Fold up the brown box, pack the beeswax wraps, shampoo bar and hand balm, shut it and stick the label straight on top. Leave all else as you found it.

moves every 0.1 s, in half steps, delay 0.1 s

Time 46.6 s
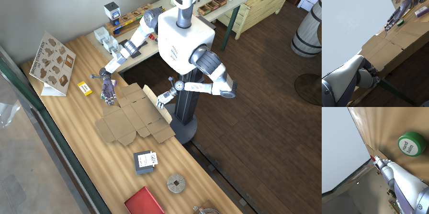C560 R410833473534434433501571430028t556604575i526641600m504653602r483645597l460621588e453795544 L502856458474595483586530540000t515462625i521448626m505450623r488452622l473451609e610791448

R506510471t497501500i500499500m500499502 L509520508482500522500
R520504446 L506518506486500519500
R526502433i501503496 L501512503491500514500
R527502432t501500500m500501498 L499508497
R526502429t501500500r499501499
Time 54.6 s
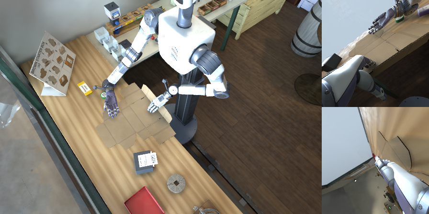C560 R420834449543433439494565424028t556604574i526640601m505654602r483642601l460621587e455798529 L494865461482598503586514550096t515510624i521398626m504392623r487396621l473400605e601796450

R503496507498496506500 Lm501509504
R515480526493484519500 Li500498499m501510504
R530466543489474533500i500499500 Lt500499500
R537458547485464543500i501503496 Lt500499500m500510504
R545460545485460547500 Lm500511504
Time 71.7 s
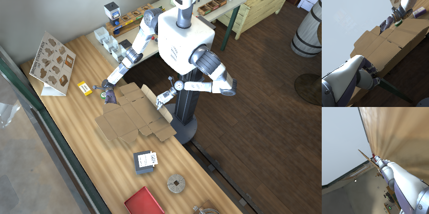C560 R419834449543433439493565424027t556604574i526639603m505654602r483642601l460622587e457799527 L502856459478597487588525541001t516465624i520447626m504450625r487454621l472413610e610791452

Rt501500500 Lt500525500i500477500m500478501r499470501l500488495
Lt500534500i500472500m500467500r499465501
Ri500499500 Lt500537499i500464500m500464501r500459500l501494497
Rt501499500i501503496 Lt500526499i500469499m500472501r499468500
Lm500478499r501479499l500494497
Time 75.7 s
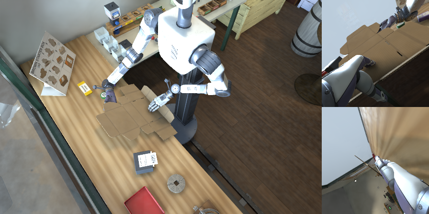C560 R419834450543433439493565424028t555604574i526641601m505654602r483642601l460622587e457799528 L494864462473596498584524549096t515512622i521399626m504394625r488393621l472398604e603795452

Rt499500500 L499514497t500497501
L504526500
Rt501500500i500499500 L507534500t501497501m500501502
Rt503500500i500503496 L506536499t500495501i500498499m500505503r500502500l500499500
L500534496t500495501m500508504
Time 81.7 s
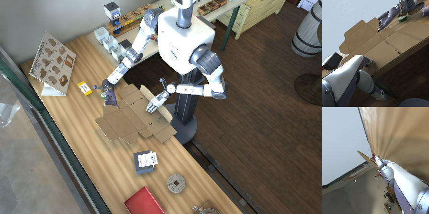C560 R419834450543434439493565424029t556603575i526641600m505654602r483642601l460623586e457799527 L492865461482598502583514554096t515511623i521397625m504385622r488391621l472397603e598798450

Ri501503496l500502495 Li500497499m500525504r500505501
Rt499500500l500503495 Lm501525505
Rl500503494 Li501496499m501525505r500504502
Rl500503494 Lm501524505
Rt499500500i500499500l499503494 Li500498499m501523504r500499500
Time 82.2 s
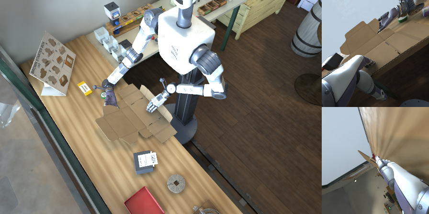C560 R419834450543433439493565424028t554604574i527641601m505654602r483642601l460625583e457799527 L492865462481598502583515554096t515510624i521397625m503393623r488396622l472396603e598798450

Rt499500500i500503496l499502494 Lt500501500m501521504r500498499
R506490502496488510500t499500500i500503496r500499500l499503494
R520472506491470525500r500503496l500500498 L511530502m500516504
R532460518485458538500t501500501r499503495l501498503 Lm500514503
R540456530484454544500t502499501r499505493l501497506 Lm500510503
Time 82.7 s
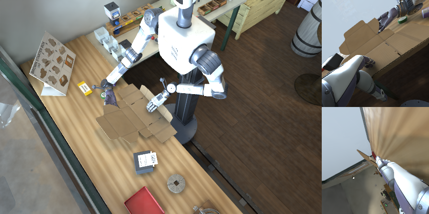C560 R421832450553435445495562422028t553605574i526640601m505654602r484641602l459628576e454797527 L491864462481598501583515554096t515511623i521395624m505403625r488395622l472396603e598798450

R544462539483458546500t499500501r498504494l501497505 Lm499508504
R549468545482460548500t500499500r498503494l500497504 Lm499506504
R554478549478464550500i500503496r498503494l500497503 Lt499499500m499505504
R558490551475468551500t500499500i500503495r499502495 Lm499503504
R560502552472474551500t502500500i500500499r499502495l500499501 Lm499502504
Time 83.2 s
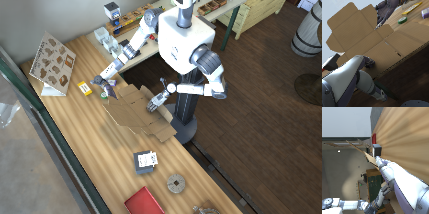C560 R434824462589459479501549413028t554604574i527641600m505654602r482644598l460624583e451795534 L492864462481598501583516554096t515511623i521395624m505402625r488395622l472396603e598798450

R558510553471478550500t503499500i500503496r500501497l499497504e518498561 Lm499501504
R558518553470478552500t501500500r501500501 Lt500501500m499500504
R557524552471480553500t497501500i501504494 Lm499499503
R554532549473482554500t498501500l501498503
R554538546475484555500t500501500i501500500r500499502 Lm499499502
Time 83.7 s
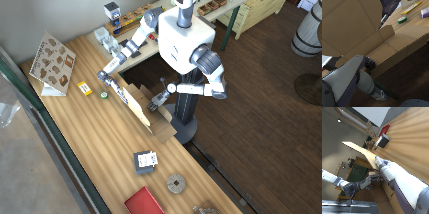C560 R450828476600501504503526403029t555604574i526641600m505654602r482646596l459624584e456795549 L492864462481598502583515554096t515511623i521395624m504400627r488395622l472396603e598798450

R550544544476484556500i500503496l501498503 Lm499498502
R544550539476484556500i500502497r499498502 Lm498497501
R535552534479482555500r499497503 Lm498496501
R526554530480482554500i500500499l500497503
R513542520487486539500r498499501 Lm498496501
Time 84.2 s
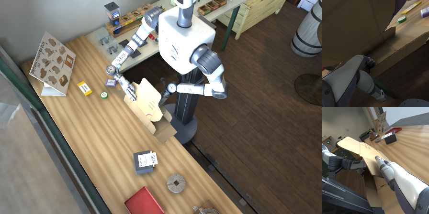C560 R462840487586550511509506401028t555604574i527641600m505654602r483646597l461622587e465793565 L492864463481598502583515554096t515511623i521395624m504398626r488395622l472396603e598798450

R502522508495494518500i500500499r498499501l499498502 Lm499496502
R496508500500498504500i500502497r498499501l499500500
Ri500504494l498501499 Lm499496502
Ri500505494l498501498
Ri500505494r499499501l498501498
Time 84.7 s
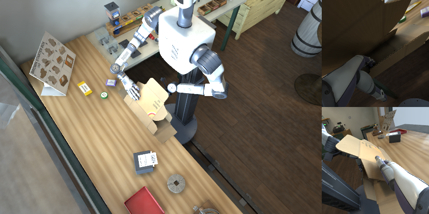C560 R464846490574566513515501401028t555604574i527640602m505654602r482645597l461620589e468791569 L493864463481598502583515554096t515511623i521395624m504397625r488395622l472396603e598798450

Ri500503496r499498501 Lm498495501
Ri500500499l498503496 Lm498494501
hold
Ri500500499r499500501l498502497
Ri501504495r499500500l500501500
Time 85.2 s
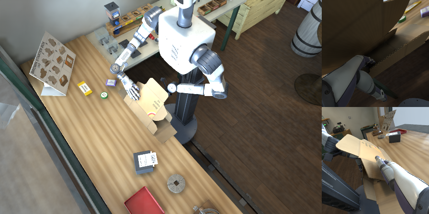C560 R464846490574566513515502401028t555604574i526640601m505654602r482645597l460623585e468791569 L493865463482598502583514554096t515511623i521395624m504394625r488395622l472396603e598798450

Rr499500501l501500501
Ri500504494r500498502 Lm499503503
Ri500503496m500500499 Lm499505503
Ri500500499m500499500l500500499 Lm499507503
Rr500498503l500501499 Lm499508503
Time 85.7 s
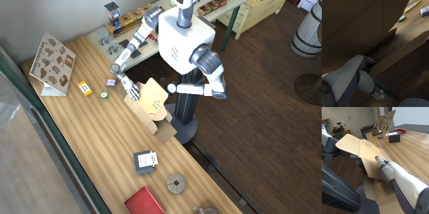C560 R464846490575565512515502401029t555604574i526642600m505654602r482645597l460624585e468791569 L493865463482598502583514554096t515511623i521395624m504388624r488395622l472396603e598798450

R498502499i500500499r500497503l500500499 Lm499509503
Ri500504495r500498503l500499501 Lm499510503
Lm499511503
Lm499512503
Lm499513503
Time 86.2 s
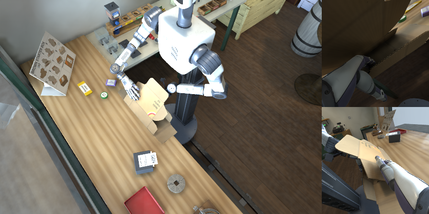C560 R464846490575565513515502401028t555604574i526641600m505653602r482645598l460623585e468791569 L492865462482598502583514554096t515511623i521395624m504390624r488395622l472396603e598798450

Ri501500500r500499501
Lm499514504
Lm499514504
Ri500500499r500499501 Lm499515504
Lm499516503
R497504498 Lm499517503
Ri500505494
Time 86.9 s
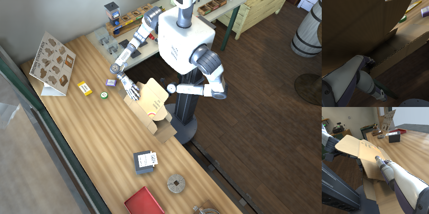C560 R464846490575565512515502401027t555604574i527639603m505653602r482645598l460623585e468791569 L492865462481598502583514554096t515511623i521395624m504392625r488395622l472396603e598798450

Ri500506493 Lm499517503
Ri500506493 Lm499518503
Ri500503496
Ri500500499 Lm500519503
hold
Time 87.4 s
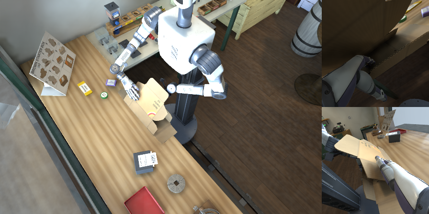C560 R463846490575565513515502401028t555604574i527642599m505653602r483645598l460623585e468791568 L492865462481598502583515554096t515511623i521395624m504392624r488395622l472396603e598798450

Ri500500499 Lm499520504
Ri500500499r499499500 Lm499520504
Ri500504495
Lm499521503
R495496497503502495500i501505493
R475478491512508474500i501504495r499500500
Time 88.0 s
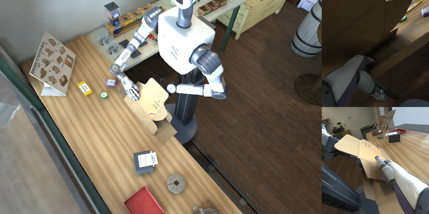C560 R463846490575565513515502401027t555604574i526640601m505653602r483645597l460623585e468791568 L492865462481598502583515554096t515511623i521395624m504393625r488395622l472396603e598798450

R450458485520514453500 Lm499521503
R435446483526518441500i500500499
R431444485527518439500r500499501 Lm499522502
R424448497527520439500r501500501
R413452511525518442500i500504495 Lm499522502
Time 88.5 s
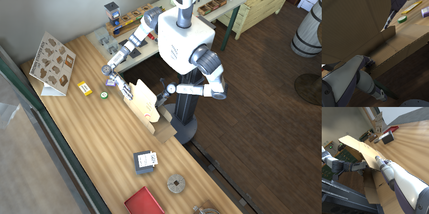C560 R453835487594532511506514401027t555604574i526640601m505653602r482645597l460623585e459792560 L491865462481598502583515554096t515511623i521395624m504394625r488395622l472396603e598798450

R401462532522516450500e438478475
R401472544517512466500e432466483
R412480549505506492500e438462497
R439484540492498516500e456462510 Lm499522502
R478492524479492541500e480472532
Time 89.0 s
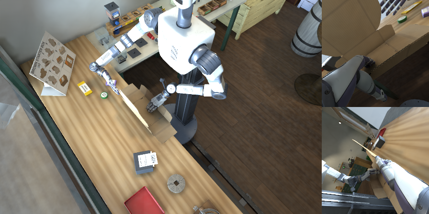C560 R431825494600497501501528404028t555604574i526641600m505653602r483645597l460623585e445787554 L491865462481598502583515554096t515511623i521395624m504395625r488395622l472396603e598798450

R510498506471488553500
R529504499467486560500
R532504499468486562500
R533504500468486562500
R533504500467486560500
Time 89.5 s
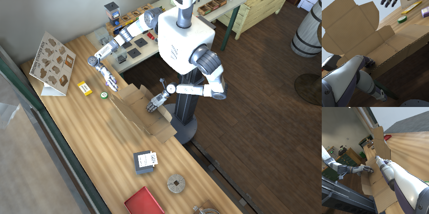C560 R431826497591540506504505400028t555604574i526641600m505653602r483645597l460623585e446782565 L491865462481598502583515554096t515511623i521395624m504395625r488395622l472396603e597798450

R534506498468486558500
R536506499467488560500
R536508499467488560500 Lm500522502
R540510497468488558500
R551512480472494548500
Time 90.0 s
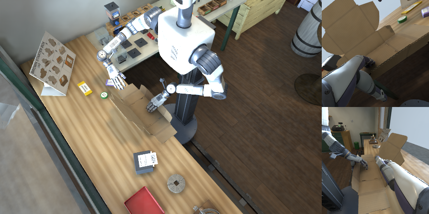C560 R439829497558581497519483403028t555604574i526641600m505653602r483645597l460623585e457778579 L491865462481598502583515554096t515511623i521395624m504395625r488395622l472396603e597798450

R559512459478502531500 Lm499523502
R554508437493514496500
R544506423509524463500
R532506423517528442500
R528504425520528439500
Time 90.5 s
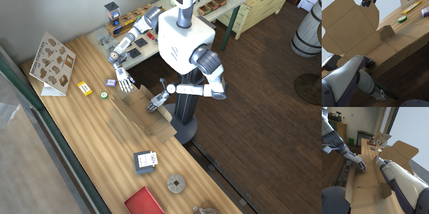C560 R451831486547587485516475405028t555604574i526641600m505653602r483645597l460623585e467782581 L491865462481598502583515554096t515511623i521395624m504394625r488395622l472396603e597798450

R528504430520528439500
R527504439520524446500
R516502463511514467500
R505500484504506486500
hold
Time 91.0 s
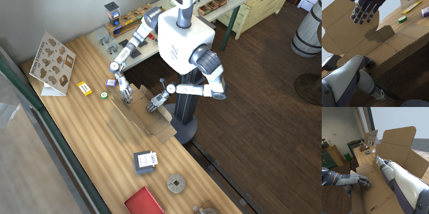C560 R459831470578560484487490401028t555604574i526641600m505653602r483645597l460623585e467791568 L491865462481598502583515554096t515511623i521395624m504395625r488395622l472396603e597798450

hold
hold
hold
Rt505497501i500501499m500500501
Rt520478513i499492508m500493507r500497503
Rt521449532i497481516m499480516r502489511l502497504
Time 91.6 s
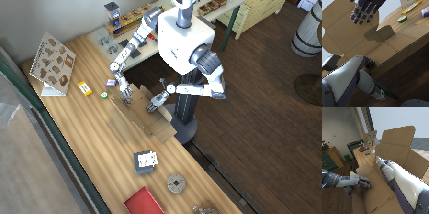C560 R459831470579559483487490401028t556604574i526641600m505653602r483645597l460623585e467791568 L491865462481598502583515554096t515511623i521395624m504395625r488395622l472396603e597798450

Rt497422545i495471521m499462521r503481516l505494507
Rt453408539r504475517l509487513
Rt442428521i498484508m500477508r503472514l509486512
Rt459459504i499491504m500487502r502482508l506490508
Rt484482497r501489504l503496503
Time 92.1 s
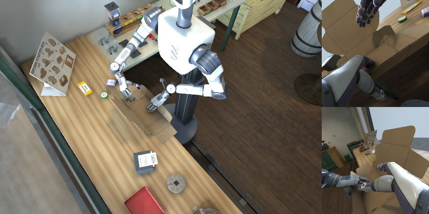C560 R459831470579560483487490401093t537505626i521611622m504614624r487618618l468612597e467791568 L491865462481598502583515554096t515511623i521395624m504395625r488395622l472396603e597798450

Rt491493498i500497501l502497502
Lm499523503r500499500
Rl501497502 L514508504506500490500t500501500i500499500m499522503r500498500l500499500
L517480503505502492500m499521503
L514448504506502494500e522490499
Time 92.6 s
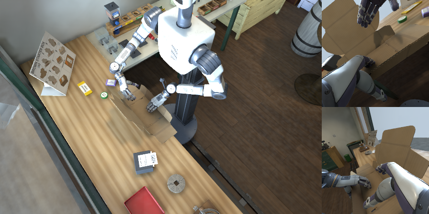C560 R459831470579560483487490401096t516488623i521606624m504607625r488607622l472605602e467791568 L492864462482598502583515554096t515511623i521395624m504397626r487394622l472396602e598798450

L508418503504502498500m500504500
L506398502502502501500m501486499
Rl500501500 L508390498501504503500m501482498
L526410485502514511500m501483497
L549440467504532524500
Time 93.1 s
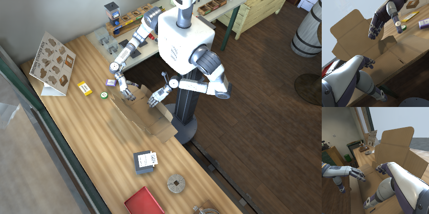C560 R459831470579559483487490401096t515488623i521606624m504607625r488607622l472604602e467791568 L494844462482598504584513552096t515512623i521394624m504403627r487393622l472397603e604795449

L570472452505546534500e595424345
L578486443505552541500e593400346
L573492449504548538500e577398393
L562496459505544534500
R498502503 L551498468505540527500
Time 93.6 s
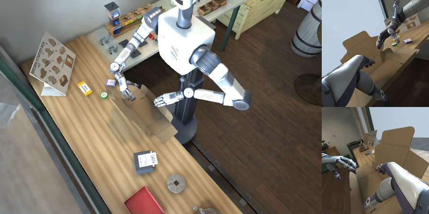C560 R459831469579560483487490401096t515488623i521606624m504607625r488607622l472603603e467791568 L509835452460590517591537522096t515512623i521394624m504394625r487393622l472397603e624777419

R515504502504506512500 L558504468504540524500e551458580
R546506498511516528500 L568502460505544527500e536474575
R569506496514524542500 L575498453507546526500e517480518
R574506492514526545500e556476554 L573496452508548514500e504478446
R572506491513526544500e562482541 L571498455506550502500e494470404
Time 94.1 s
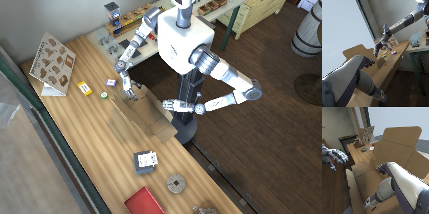C560 R466832470566572481479493402096t515487623i521606624m504607625r488607622l472603603e472789575 L524834443450578537582556491096t515512623i521394624m504394625r487393622l472397603e634766428

R569508489513526544500e593500521 L562502461507546485500e487462385
R569508492513526544500e640512499 L554504470505540470500
R569512492513528546500e686512475 L552504481504536460500
R571520493515530547500e717492455 L549504486501534453500
R566532489516532543500e721470438 L549508486500532451500
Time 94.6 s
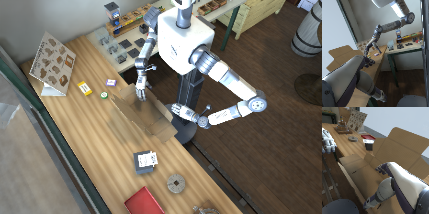C560 R484835467526594479458491410096t515487623i521606624m504607625r488607622l472603603e512788576 L542834435484581556582542462096t515512623i521394624m504394625r487393622l472397603e629754396

R549556486513534532500e672464434 L549508486500534448500
R530580483510534518500e613476434 L549510486499534445500
R515594484505532508500e562494440 L548510488499534442500
R506592487503530502500e531508446 L547512489499534442500
R501578491503518499500e498520466 L550514492499534442500
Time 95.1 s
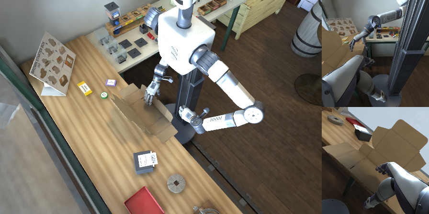C560 R492850464503598483437489423096t515487623i521606624m504607625r488607622l472603603e538783564 L555836432533578554579508440096t515512623i521394624m504394625r487393622l472397603e620752384

R498558492505508496500e475526484 L548512492498532447500
R497540498e469524497 L529508495500520467500
R497530501e476516501
R500524504e483510504 L500500500
R503522507e486506503
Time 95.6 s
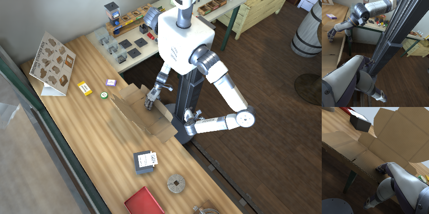C560 R492864462503599485431491428096t515487623i521606624m504606625r488607622l472603603e535788559 L565838430567560542563482425096t515512623i521394624m504394625r487393622l472397603e613761383

R505528508m500500501e483508504 L500500500
R503530507t500503501i500498501m500496502r500497500l500499500e478510505
R498528503t500504501m500493503e472516506
Rm500492504e468518506
Rm500491504
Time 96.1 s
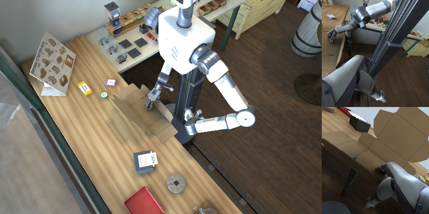C560 R492865463500598482431486429096t515489624i521605625m504609623r488605621l473600604e534788560 L566838430567561543564483425096t515512623i521394624m504394625r487393622l472397603e613761383

R498524503m500491504
Rm500491504
Rt499500500m500490505
hold
Rm499490505
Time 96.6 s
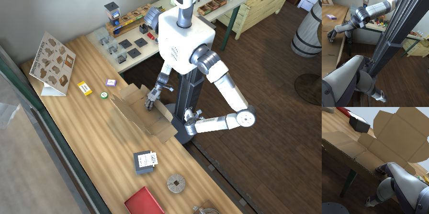C560 R492865462499598481431485429096t515491624i521604625m505606624r488604622l473599605e533788561 L566838430567561543564483425096t515512623i521394624m504394625r487393622l472397603e614761383

hold
Rt499499499m499490504 L495498497
hold
Rm499489503
Rt500500499
Rt501500501
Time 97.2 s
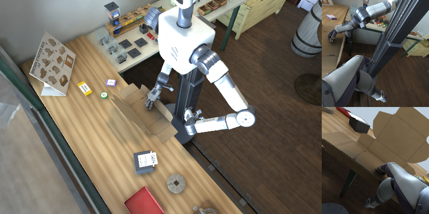C560 R492865462498598481431485429096t514490623i521604625m504605625r488604622l473599605e533788561 L566837430567561543564483425096t515512623i521394624m504394625r487393622l472397603e613761383

Rm499489503
Rt501501501 Lt507496502i501497499m500499500
Rt500501500 Lt537473501i502488494m500490499r500496499l499498499
Lt558443487i504472483m500479495r498487495l497494496
Rm499488503 Lt552417467i505467476m500466487r496472485l493487490
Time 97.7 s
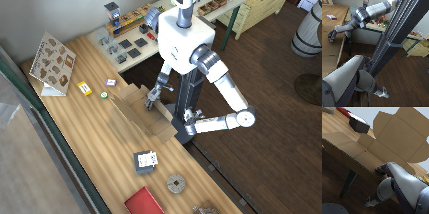C560 R492865462498598481431485429096t515491624i521604625m504605625r488604622l473599605e533788561 L566837430567561543564483425091t549490624i523384620m504384624r487389620l471396602e613761383

Rt500499500 Lt513411452i504475480m500468483r496469480l491485487
Lt487436462m500478486l491486487
Li501495495m500489491r498488489
Lt487487492i500496495m500493493
Rm498488503 Lt492494497
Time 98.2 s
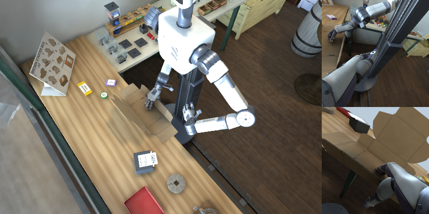C560 R492864462498598481431485429096t515490624i521604625m504604625r488604622l473600605e533788561 L566837430567561543564483425030t562400576i526361602m504350606r483357599l462381591e613761383

Lt495497499i500500499r500499499l499497496e508510514
Li501496495l499496495e517522532
Le522532547
Le521538556
Le518540561
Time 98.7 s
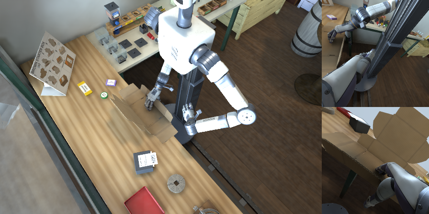C560 R492864462498598481432485429096t515490624i521604625m504604625r488604622l473600605e533788561 L566837430567561543564483425028t556396574i527359601m504347602r482355598l461380589e616764389

Le515542566
L497502498i500501500e510546570
Le505548574
Rm499488503 Le500544571
Li500495494e498528548
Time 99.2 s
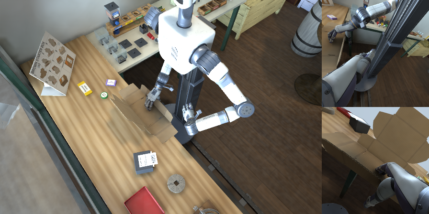C560 R492864462498598481432485429096t515490624i521604625m504604625r488604622l473600605e533788561 L566838430567561543564483425027t556396574i526362603m504347602r482355598l461380588e619775405

Rm499487503 L497500498
Rt499501500
hold
hold
L496504500497496501500
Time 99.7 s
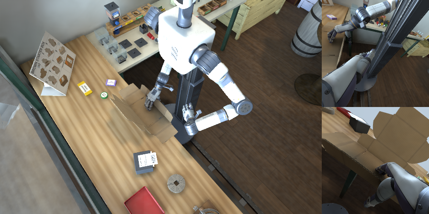C560 R492864462498598481432485429096t515491624i521604625m504604625r488604622l473600605e533788561 L566838430567561543564483425028t556396574i526359601m504347602r482355598l461380588e619779411

Rt500499500 L487520509488480511500
Rt501499500 L478540519479462522500
L474550526474452531500
L472554525473450532500e545482609
L472554525471448531500e535482624
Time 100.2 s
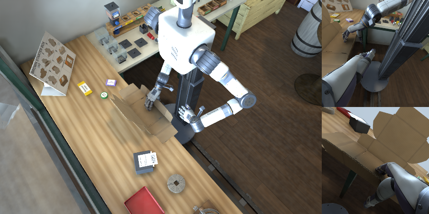C560 R492864462498598481432485429096t515490624i521604625m504604625r488604622l473600605e533788561 L561846434545576547583485446028t556396574i526359601m504347602r482355598l461380588e625776421

Rm500487503 L471556527471448531500e524482634
L472556530470448533500e512480638
L472556530471450531500e496484637
L468560525473454528500
Rm499487503 L463562517477464521500
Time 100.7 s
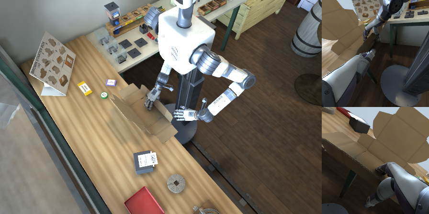C560 R492864462498598481431485429096t515490624i521604625m504604625r488604622l473600605e533788561 L553860441503593537599501489028t556396574i526359601m504347602r482355598l461380588e630772453

L462538485487482513500
L465508454494500506500
Rt499501500 L467490432499512502500
L467486432500520500500
L457484437500532500500
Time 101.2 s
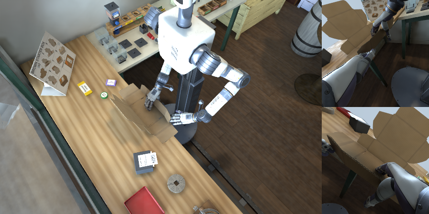C560 R492864462498598481431485429096t515491624i521604625m504604625r488604622l473600605e533788561 L544865433493595529599509495028t556396574i526359601m505348603r483355598l461380588e625777458

Rt500499500 L444482446500540500500e468544401
L435484457500548500500e452550396
L428488469501554498500m499498498e437550397
L425494481501556498500
L423500491502556501500m500497497
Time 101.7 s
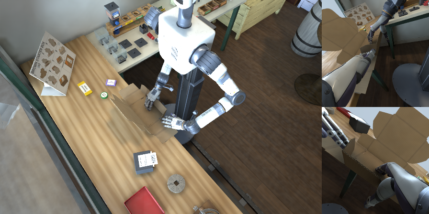C560 R492864462498598481431485429096t515490624i521604625m504604625r488604622l473600604e533788561 L531862422505595530590508457027t556396574i526359601m504348603r483355598l461380588e616788433

L426506505502556501500
Rm499487503 L435510513500552500500
L459508509500534500500m500499498
Li501497496m500501500
Li501497495m500501501
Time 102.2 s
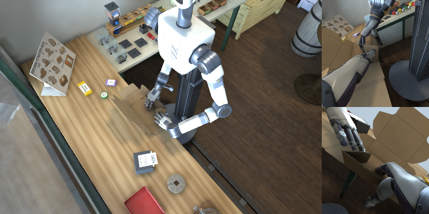C560 R491864462498598481432485429096t515490624i521604625m504604625r488604622l473600604e533788561 L517863423516595526566509426029t556396574i526359601m504346601r483355598l461380588e595796417

L506500499500494500500i501496495
Rt501501500 L534494488501472498500i502496494
L567490476501448498500
L596492475497434498500i502497495e619446577
L595492477490436496500i500500499
